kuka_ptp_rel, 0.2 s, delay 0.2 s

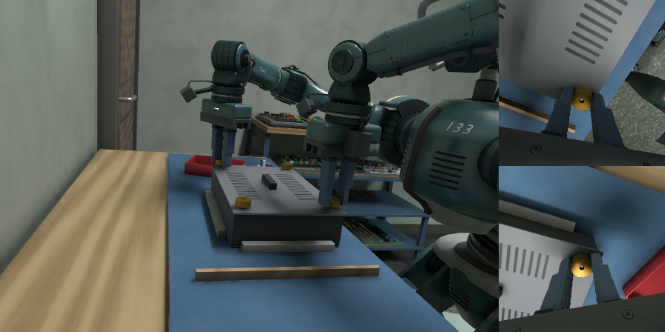R joints 107 23 -92 74 -77 99 -159, 531 -113 90, 0 0 -100, 51 -86 0, 23. L joints 145 28 -130 112 -47 70 163, 381 122 92, 0 0 -100, -97 -24 0, 23. Torso joints 250. Base. Camera 648 643 272, -22 -94 -24, -97 20 10

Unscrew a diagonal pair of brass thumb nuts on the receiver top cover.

R: PTP_REL {A1 -0.03, A2 -0.02, A3 -0.02, A4 -0.10, A5 0.00, A6 -0.01, A7 -0.06}
R: GRIP(38.5)
L: PTP_REL {A1 -0.07, A2 -0.06, A3 0.00, A4 -0.10, A5 0.01, A6 0.03, A7 -0.06}
L: GRIP(38.2)
